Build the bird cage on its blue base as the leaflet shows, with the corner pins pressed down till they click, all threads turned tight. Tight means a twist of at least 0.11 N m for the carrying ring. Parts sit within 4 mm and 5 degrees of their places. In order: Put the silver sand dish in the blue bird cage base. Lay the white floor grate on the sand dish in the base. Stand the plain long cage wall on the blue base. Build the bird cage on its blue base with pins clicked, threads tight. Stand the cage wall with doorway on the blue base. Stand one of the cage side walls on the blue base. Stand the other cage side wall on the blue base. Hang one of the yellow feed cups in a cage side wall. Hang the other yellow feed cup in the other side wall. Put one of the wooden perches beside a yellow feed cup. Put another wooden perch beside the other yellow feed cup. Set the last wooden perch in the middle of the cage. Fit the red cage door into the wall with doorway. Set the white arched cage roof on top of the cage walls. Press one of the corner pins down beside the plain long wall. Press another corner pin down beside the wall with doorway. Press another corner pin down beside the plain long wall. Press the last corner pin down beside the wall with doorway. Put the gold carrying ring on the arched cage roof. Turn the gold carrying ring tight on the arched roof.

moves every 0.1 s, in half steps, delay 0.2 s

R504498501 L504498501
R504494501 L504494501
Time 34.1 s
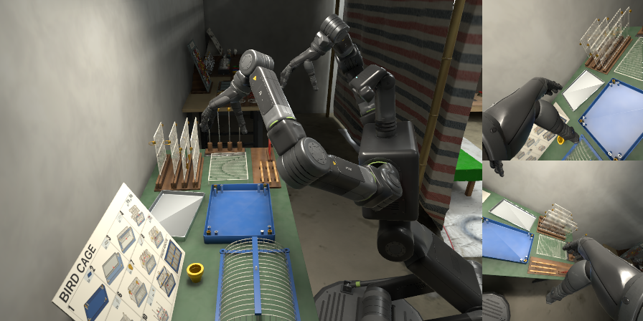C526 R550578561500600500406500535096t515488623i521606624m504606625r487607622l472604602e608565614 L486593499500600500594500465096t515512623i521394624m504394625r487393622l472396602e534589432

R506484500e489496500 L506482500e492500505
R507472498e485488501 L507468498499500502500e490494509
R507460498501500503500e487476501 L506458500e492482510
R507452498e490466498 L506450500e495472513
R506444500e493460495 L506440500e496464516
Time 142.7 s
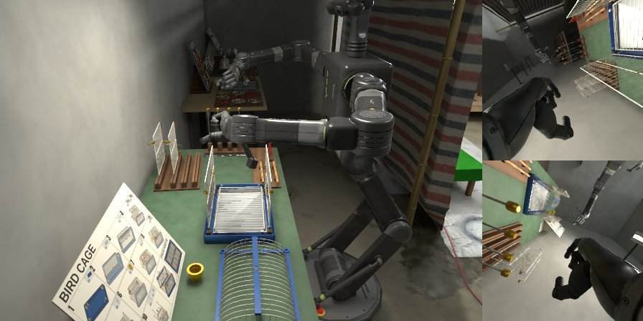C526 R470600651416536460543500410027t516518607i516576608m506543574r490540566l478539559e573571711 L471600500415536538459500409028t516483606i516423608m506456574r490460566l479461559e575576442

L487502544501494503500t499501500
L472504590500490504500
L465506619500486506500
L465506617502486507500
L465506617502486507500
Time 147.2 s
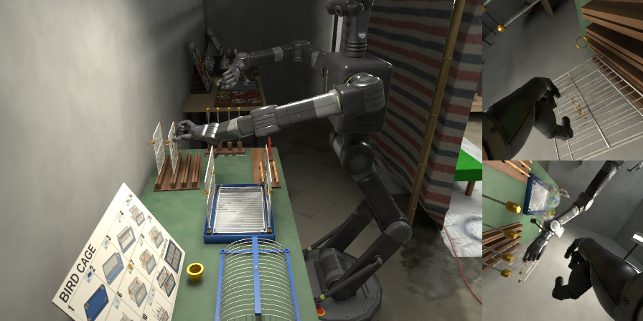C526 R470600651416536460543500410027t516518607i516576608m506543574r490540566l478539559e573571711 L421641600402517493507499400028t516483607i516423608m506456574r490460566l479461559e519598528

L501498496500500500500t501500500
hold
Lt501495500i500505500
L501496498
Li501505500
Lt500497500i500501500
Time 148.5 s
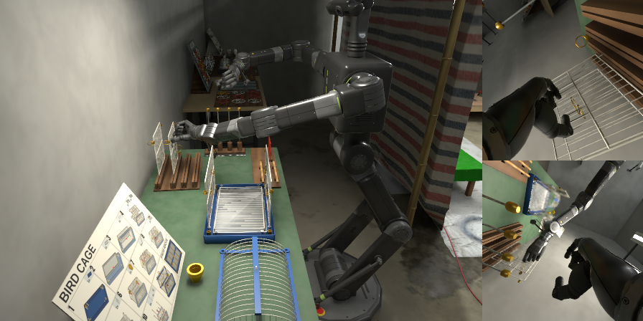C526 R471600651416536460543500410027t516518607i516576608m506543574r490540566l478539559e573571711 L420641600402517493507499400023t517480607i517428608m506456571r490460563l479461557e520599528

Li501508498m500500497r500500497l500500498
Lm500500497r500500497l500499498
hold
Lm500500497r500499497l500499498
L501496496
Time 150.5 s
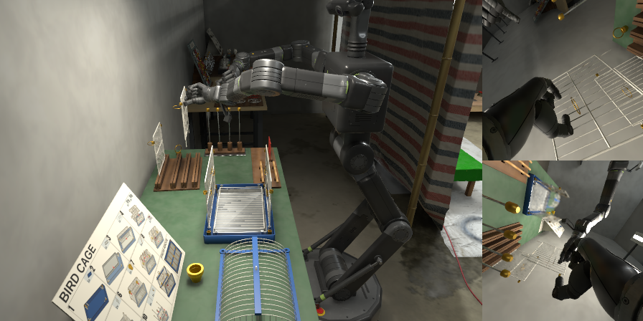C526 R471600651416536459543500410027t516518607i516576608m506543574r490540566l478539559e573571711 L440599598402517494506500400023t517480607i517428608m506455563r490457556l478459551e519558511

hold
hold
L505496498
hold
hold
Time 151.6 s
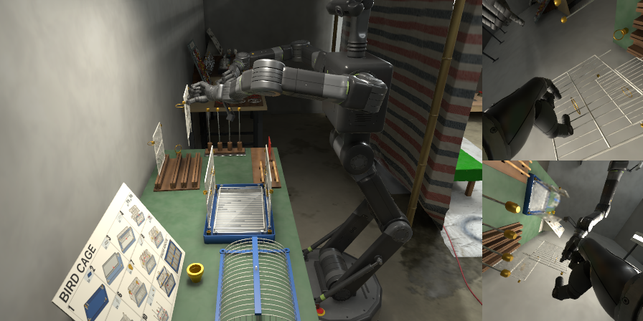C526 R470600651416536459543500410027t516518607i516576608m506543574r490540566l478539559e572571709 L440599597402517493507499400023t517480607i517428608m506455563r490457556l478459551e518558508

B514546501
B516553501
B517558501
B518560501
B518559500
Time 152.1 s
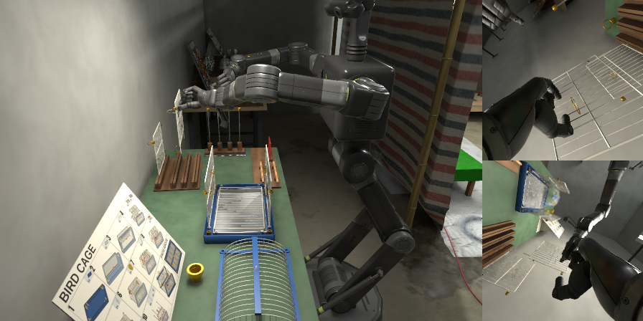C526 R463600626416536459544500410027t516518607i516576608m506543574r490540566l478539559e564570683 L432599572402517493507500400023t517480607i517428608m506455563r490457556l478459551e511559482

B517556500
B515549501
B512540501
B509529500
B505517500
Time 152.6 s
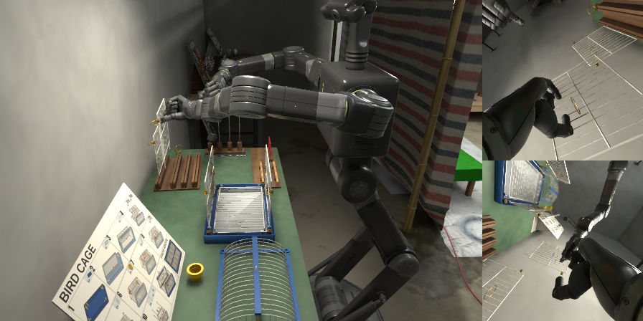C526 R454600596416536459544500410027t516518607i516576608m506543574r490540566l478539559e556571655 L424599542402518493507500400023t517480607i517428608m506455563r490457556l478459551e503558454

hold
hold
hold
hold
hold
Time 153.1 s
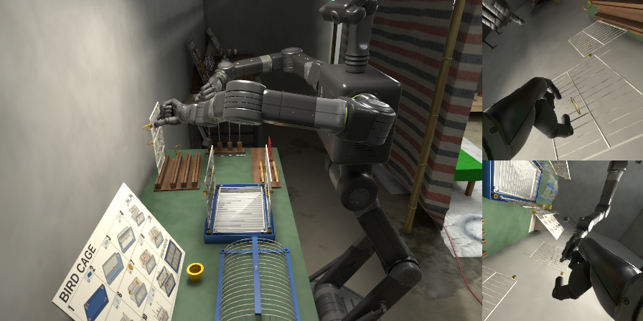C526 R453600591416536459544500410027t516518607i516576608m506543574r490540566l478539559e555571651 L423599537402517493507499400023t517480607i517428608m506455563r490457556l478459551e502558450

hold
hold
hold
hold
hold
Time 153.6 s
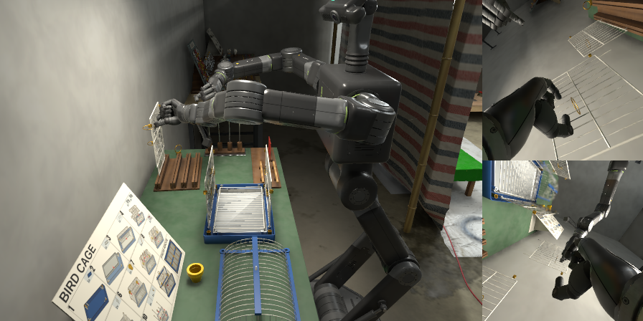C526 R453600590416536459544500410027t516518607i516576608m506543574r490540566l478539559e555571651 L422599536402517493507500400023t517480607i517428608m506455563r490457556l478459551e502558450

hold
L508496490500514494500
L514492486499528487500
L520488482499536485500t498493498
L524486482499538485500
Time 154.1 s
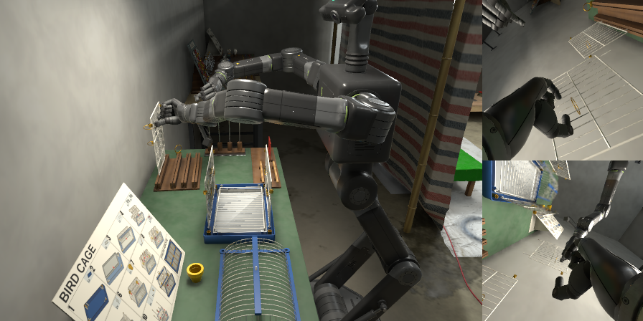C526 R453600591416536459544500410027t516518607i516576608m506543574r490540566l478539559e555571651 L423599537402520498502499400023t517480607i517428608m506455563r490457556l478459551e503558446

L529484479501538486500
L533478476501540487500
L539474470502540490500
L543472465503540493500
L549470461505540493500
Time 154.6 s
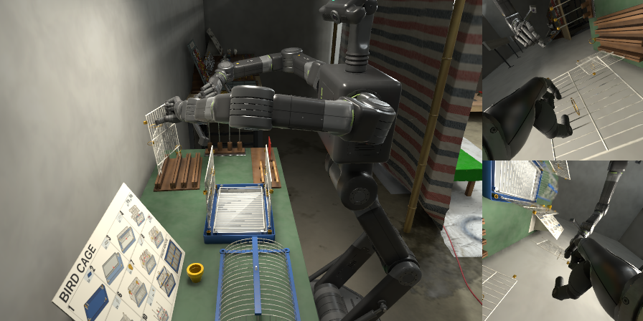C526 R453600591416536459544500410027t516518607i516576608m506543574r490540566l478539559e555571651 L430596533410531529470501405023t515480607i517428608m506455563r490457556l478459551e507558432

L553466458504540495500
L556464455505540498500
L562464451505540498500
L564462445505542498500
L565460442506542500500
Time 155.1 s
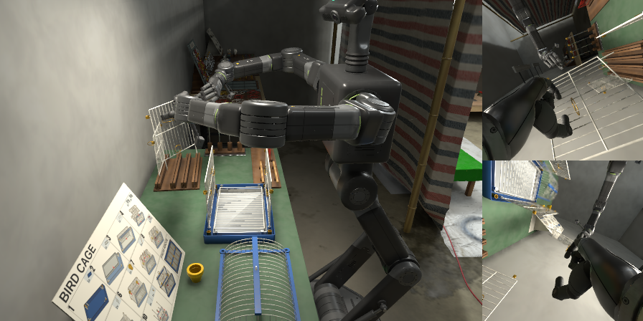C526 R453600591416536459544500410027t516518607i516576608m506543574r490540566l478539559e555571651 L442588525426533558440505420023t515480607i517428608m506455563r490457556l478459551e513562418

L569460437507540503500t501493497
L574462432507540503500
L575462428507540505500
L575464424507540505500
L576466420506540507500
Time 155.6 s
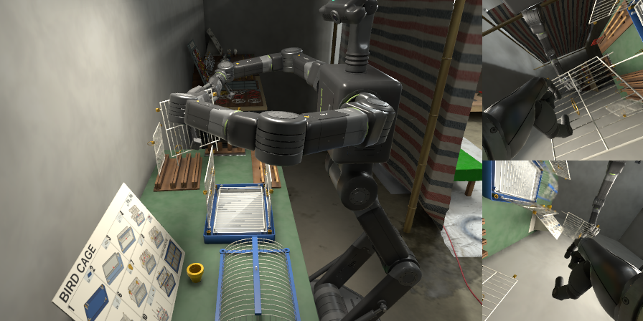C526 R453600591416536459544500410027t516518607i516576608m506543574r490540566l478539559e555571651 L460579510450529582416508446023t516480607i517428608m506455563r490457556l478459551e521565407

L577468418506538507500
L577468418505538508500
L576472416505538508500
L574480413507538509500
L571494416506534507500e534504474
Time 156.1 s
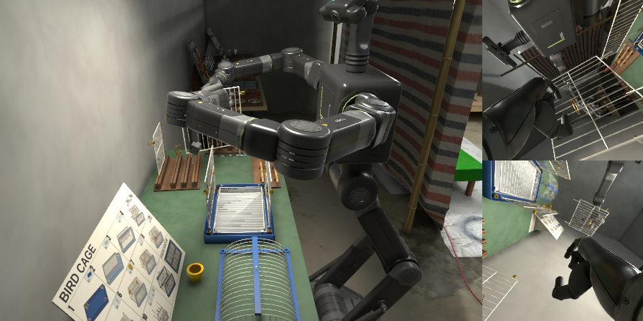C526 R453600591416536459544500410027t516518607i516576608m506543574r490540566l478539559e555571651 L479571491477522595403504475023t516480607i517428608m506455563r490457556l478459551e530567398

L559528431504528506500
L545564451502522505500
L525596473
L510608491502506501500
L503614499
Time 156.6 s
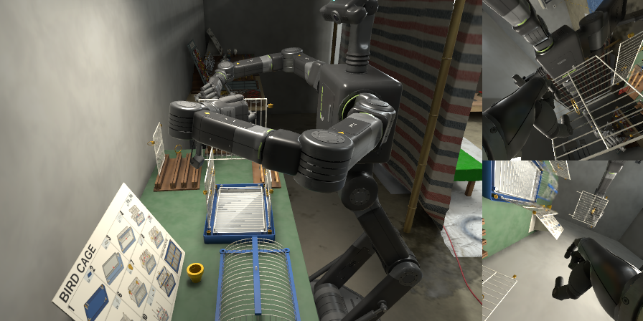C526 R453600591416536459544500410027t516518607i516576608m506543574r490540566l478539559e554571651 L494578474499517598400499499023t516480607i517428608m506455563r490457556l478459551e537572392

L500616500500500500500e494534504
L500616500e488532508
L502614501e485534511
L504616501e487540512
L502610505e483538515
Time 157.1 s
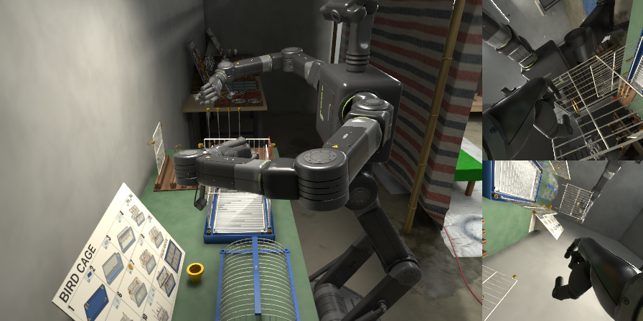C526 R453600591416536459544500410027t516518607i516576608m506543574r490540566l478539559e554570651 L494607474500516599400499500023t516480607i517428608m506455563r490457556l478459551e535581393

L502588529e477536521
L503562548
L501530541
L502510518
L502498501
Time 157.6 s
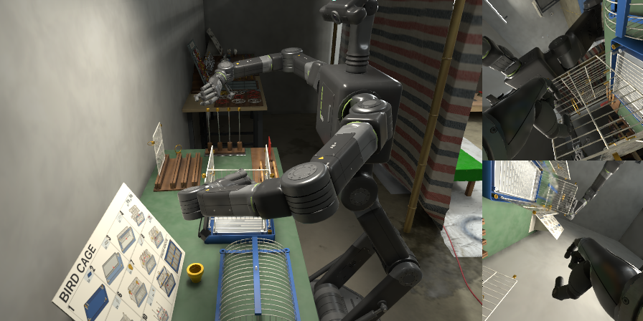C526 R453600590416536459544500410027t516518607i516576608m506543574r490540566l478539559e555571651 L495628479500517599400499500023t516480607i517428608m506455563r490457556l478459551e531588397

hold
hold
hold
hold
L500510504498500499500
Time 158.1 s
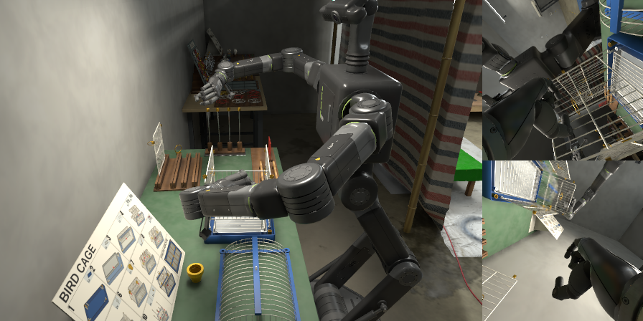C526 R453600591416536459544500410027t516518607i516576608m506543574r490540566l478539559e555571651 L495630481500517599400499500023t516480607i517428608m506455563r490457556l478459551e530589398

L498522510497500497500
L499528508
L501526503
L503516499
L503506499
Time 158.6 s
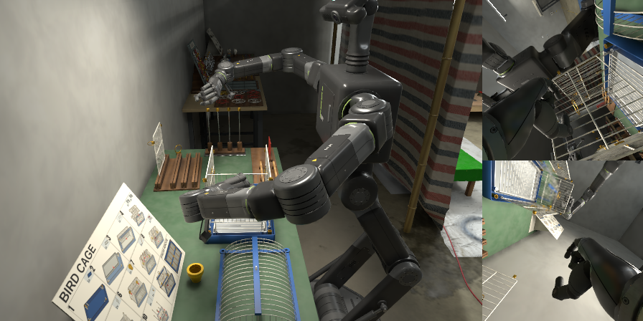C526 R453600591416536459544500410027t516518607i516576608m506543574r490540566l478539559e555571651 L494634483500518598400500500023t516480607i517428608m506455563r490457556l478459551e528591400

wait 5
L502498501
hold
hold
L503498499
hold
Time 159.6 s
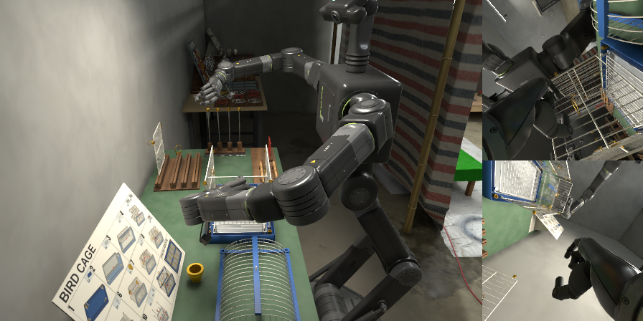C526 R453600591416536459544500410027t516518607i516576608m506543574r490540566l478539559e554571651 L494635483500518598400500500023t516480607i517428608m506455563r490457556l478459551e528592401

L503504499
L503516499
L503526499
L503528499
L501522498
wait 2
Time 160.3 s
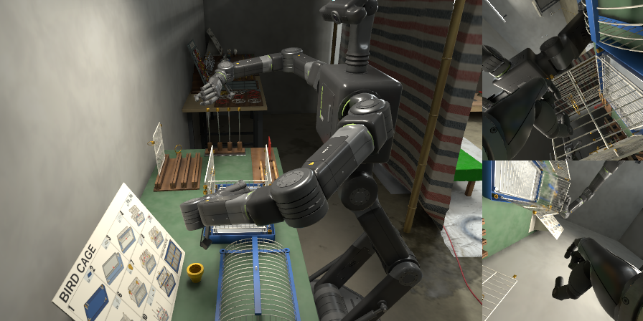C526 R453600591416536459544500410027t516518607i516576608m506543574r490540566l478539559e555571651 L494640483500518598400500500023t516480607i517428608m506455563r490457556l478459551e527595402

hold
Lt501497499i501504499
Lt500499500i500501500
Lt500501500i500499500
Lt500502500i500498500
Lt500503500i500497500
Lt500503500i500496500m500501503r500501502l500501502
L503498499
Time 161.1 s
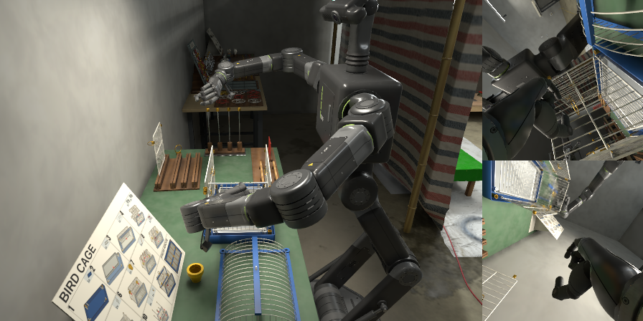C526 R453600591416536459544500410027t516518607i516576608m506543574r490540566l478539559e554571651 L494642483500518598400500500025t516481607i517427608m506455563r490457556l478459551e527595402

hold
L503498493r500500501
L502498479i499499500
L501498464m500500502r500500502l501500501
L501498453m500500505r500502503l500500502
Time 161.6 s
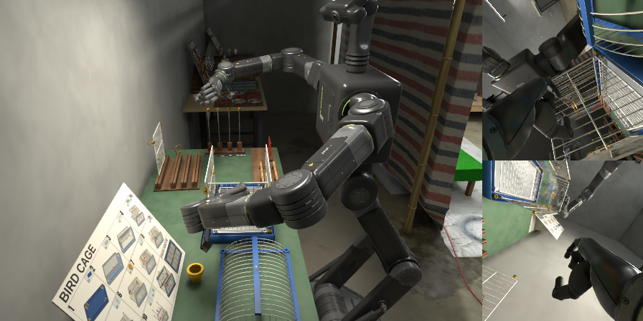C526 R453600591416536459544500410027t516518607i516576608m506543574r490540566l478539559e555571651 L494641482500518598400500500028t516483607i516423608m506456565r490458558l478460553e528595401

L503498441i500500499m500500506r500502504e514490486
L503498426m500500506r500502504l500500502e515488484
L503498432t500499500
L502500462r500500502l500500502
Lm500500501r500500502
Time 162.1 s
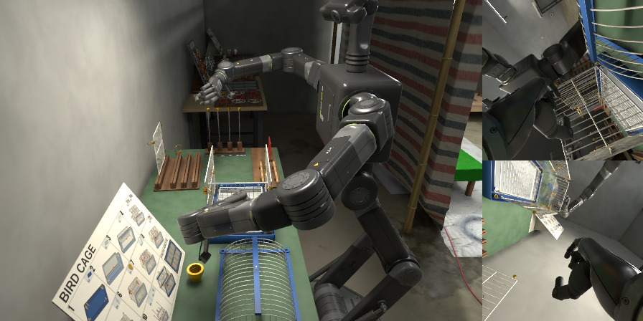C526 R453600591416536459544500410027t516518607i516576608m506543574r490540566l478539559e554571651 L494641468500518598400500500029t516483607i516423607m506456572r490460563l478460556e532593398

Li500501500l500500502
Lr500500502l501501503
hold
hold
hold
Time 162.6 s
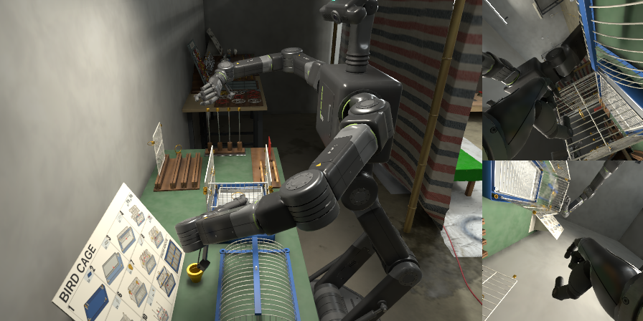C526 R453600591416536459544500410027t516518607i516576608m506543574r490540566l478539559e554571651 L494642465500518598400500500027t516482607i516424607m506456574r490460566l478460559e532593398

R481530505499508504500t500499500i499501500 L484478487498484499500
R457562511498518510500 L467456474497468497500
R443584514498522512500 L457444466495458496500
R443582514498524512500 L457444466495458496500
R444582517498524512500 L457446466495458496500
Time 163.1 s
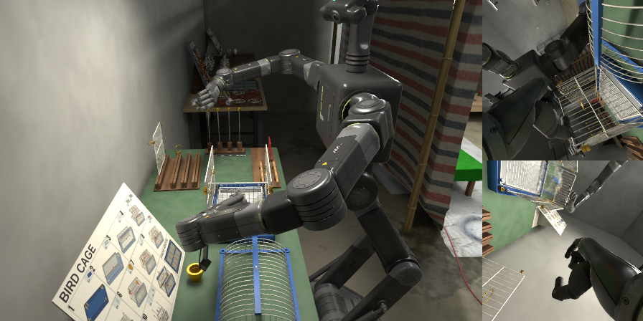C526 R445610593411531466536501407029t516517607i516577608m506543574r490540566l478539559e551574650 L488635461483521596402502483027t516482607i516424607m506456574r490460566l479461560e537589393

R444582517497524514500 L457444468494460498500
R442582516497524514500 L458444469494460498500
R443582514497524514500 L458444471495458496500
R442582516498524512500 L458444471495458496500
R447576516498522512500e462564464 L458444471495458496500
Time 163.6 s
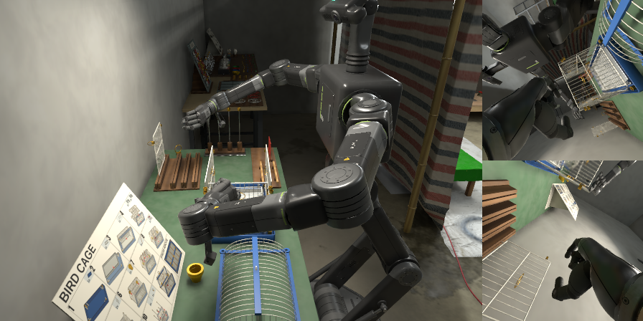C526 R432628597404522482518501402029t516517607i516577608m506543574r490540566l478539559e543584646 L477624454455526585412503453027t516482607i516424607m506456574r490460566l479461560e545584388

R466550510499514508500 L458444471494458498500
L456444470494458498500
R502498501499502502500 L458444471494460498500
R504496501 L458444471495458496500
L456444474495458496500
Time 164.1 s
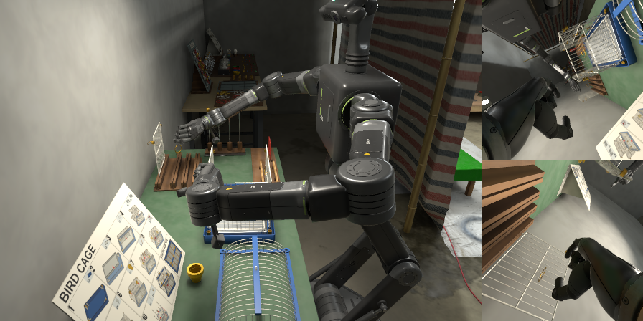C526 R423641600401516494506500400029t516517607i516577608m506543574r490540566l478539559e536596640 L463609445427532560437502422027t516482607i516424607m506456574r490460566l479461560e555578383

Re496500499 L456448474494460498500e512478496
L472464485496474499500
L490484492
hold
hold
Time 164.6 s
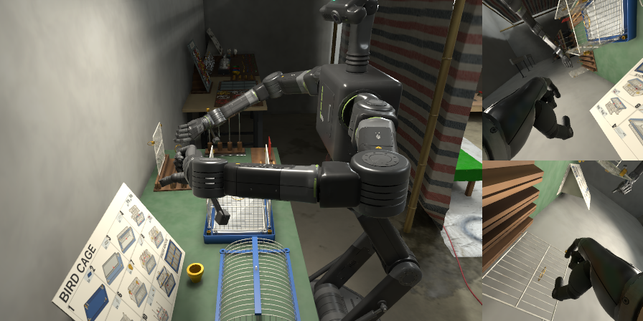C526 R423641600401516494506500400029t516517607i516577608m506543574r490540566l478539559e536596640 L454600439415536539459501409027t516482607i516424607m506456574r490460566l479461560e558575383

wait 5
R502496501 L503498503
hold
R502496501
hold
hold
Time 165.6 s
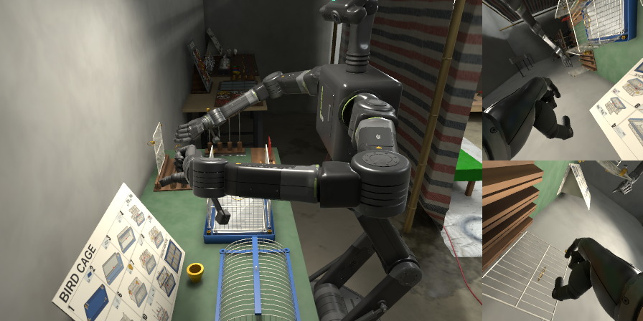C526 R423641600401516494506500400029t516517607i516577608m506543574r490540566l478539559e536596640 L454600440415536539459501409027t516482607i516424607m506456574r490460566l479461560e558575383

R466498500
R432498499500498500500
R420498497
R431498497501498498500
R448498497
R465496497
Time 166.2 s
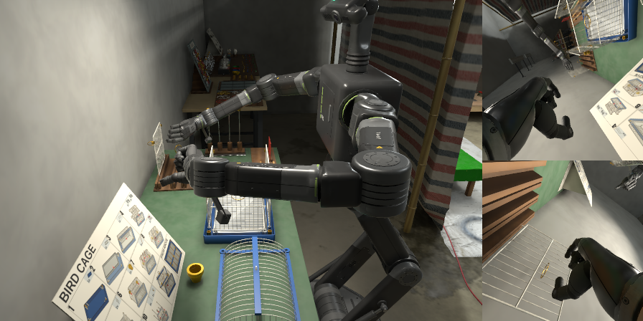C526 R411641600402516493507500400029t516517607i516577608m506543574r490540566l478539559e524597629 L454600440415536539459501409027t516482607i516424607m506456574r490460566l479461560e558575383

R485498501
R496496500
L502498501
hold
hold
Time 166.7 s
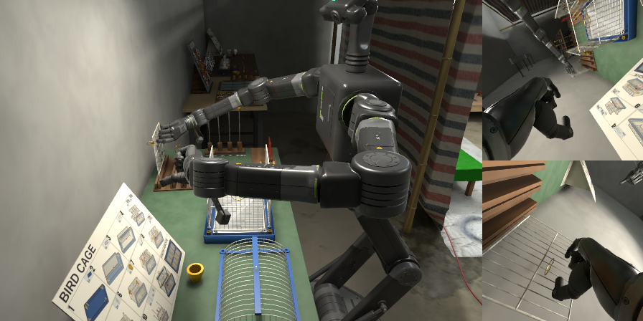C526 R404641599402517492508500400029t516517607i516577608m506543574r490540566l478539559e519598624 L455600439415536539459501409027t516482607i516424607m506456574r490460566l479461560e558575382

Rt501506500i501495500
R502498501
Ri501495500
Rt499498500i500495500
Rt499499499i500498499
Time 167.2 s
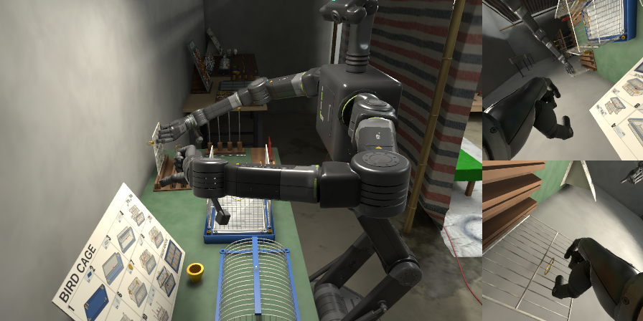C526 R404641599402516493507500400023t517521607i517573608m506543574r490540566l478539559e519598623 L454600439415536539459501409027t516482607i516424607m506456574r490460566l479461560e558575383

Rt500502499i501496498m500500498r500500499l501500499
Rm500500497r500500497l500500497
Rt500505499i501495498m500500497
Rt500506499i501494498m500500497r500500497l500500497
Rt500507498i501493497m500500497r500500497l501501498
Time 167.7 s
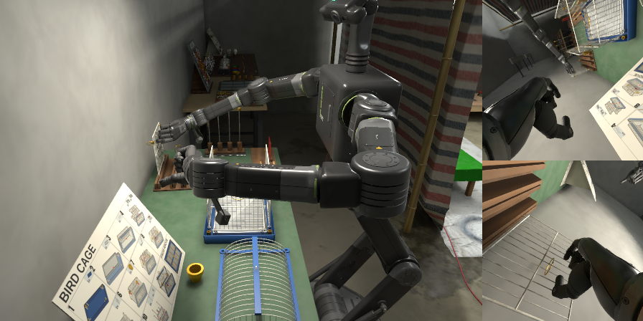C526 R404641599402516493507500400023t517520607i517572608m506543572r490540564l479540558e519598624 L454600439415536539459501409027t516482607i516424607m506456574r490460566l479461560e558575382

Ri501492497m500500497l501501498
Rm500500497r500500497l501501498
hold
Rm500500497r500501497l500500498
hold
R502496501m500500497l500500498
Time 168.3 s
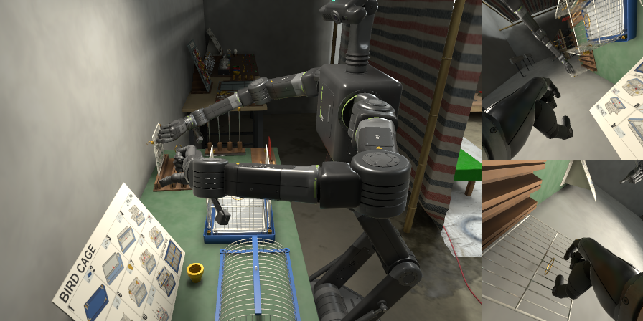C526 R404641599402517493507500400023t517520607i517572608m506544566r491541558l479541553e519598624 L454600439415536539459501409027t516482607i516424607m506456574r490460566l479461560e558575382

R502486501m500501498r499501498l500501498
R502470501
R502442501
R504426501
R504442501
hold
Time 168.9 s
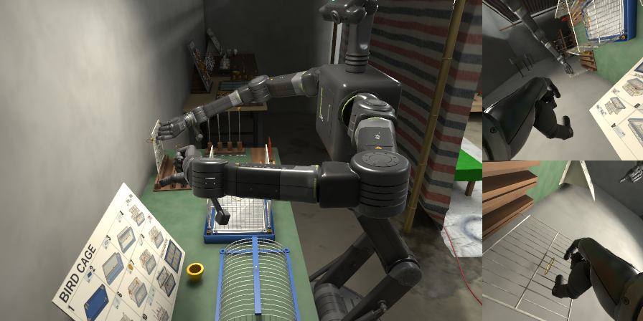C526 R404634599402516493507500400023t517520607i517572608m506544563r490542556l478542551e521593628 L454600439415536539459501409027t516482607i516424607m506456574r490460566l479461560e558575382

hold
R500498500
hold
hold
hold
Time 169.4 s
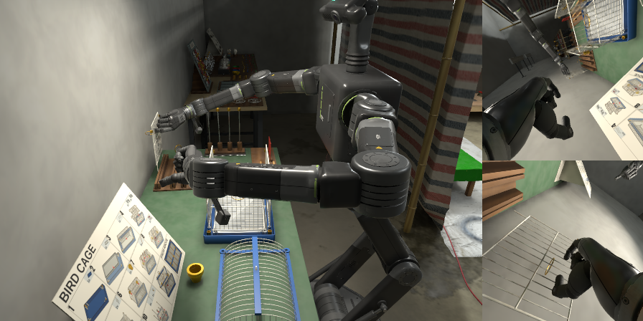C526 R404629599402517493508500400023t517520607i517572608m506544563r490542556l478542551e521591628 L454600439415536539459501409027t516482607i516424607m506456574r490460566l479461560e558575382

R539496489500484500500
R571496478500468500500
R591494475500460500500
R592494473500458500500e530478529
R590494473500456500500
